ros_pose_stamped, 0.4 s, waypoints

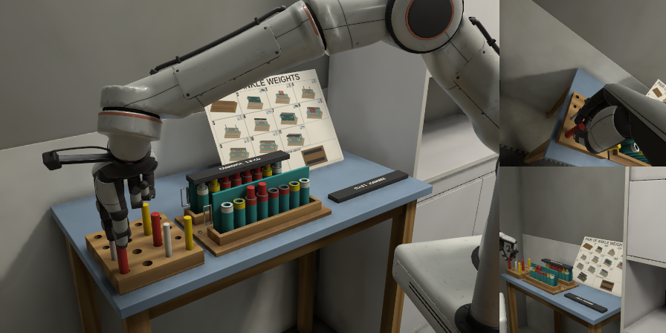R 241 695 916, 0 0 -100, 97 25 0, 8, tips 22 52 176, 34 82 177, 9 80 178, -14 58 86, -29 57 77. Base. Camera -548 593 1357, 91 -16 -38, -18 -98 -1
pose: {position: {x: 0.2415, y: 0.6952, z: 0.9165}, orientation: {x: 0.613, y: 0.790, z: 0.000, w: 0.002}}
gripper: {position: 0.0078}
thumb: {thumb_x: 0.0218, thumb_y: 0.0520, thumb_z: 0.1761}
index: {index_x: 0.0337, index_y: 0.0824, index_z: 0.1775}
middle: {middle_x: 0.0087, middle_y: 0.0799, middle_z: 0.1778}
ring: {ring_x: -0.0136, ring_y: 0.0577, ring_z: 0.0855}
little: {little_x: -0.0294, little_y: 0.0569, little_z: 0.0773}
base: {forward: 0.0000, left: 0.0000, turn_left: 0.000}

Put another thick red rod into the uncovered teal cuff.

pose: {position: {x: 0.2496, y: 0.6799, z: 0.9975}, orientation: {x: 0.613, y: 0.790, z: 0.000, w: 0.002}}
gripper: {position: 0.0000}
thumb: {thumb_x: 0.0218, thumb_y: 0.0645, thumb_z: 0.1721}
index: {index_x: 0.0327, index_y: 0.0759, index_z: 0.1755}
middle: {middle_x: 0.0087, middle_y: 0.0734, middle_z: 0.1748}
ring: {ring_x: -0.0144, ring_y: 0.0596, ring_z: 0.0805}
little: {little_x: -0.0298, little_y: 0.0584, little_z: 0.0733}
base: {forward: -0.0001, left: -0.0001, turn_left: 0.000}
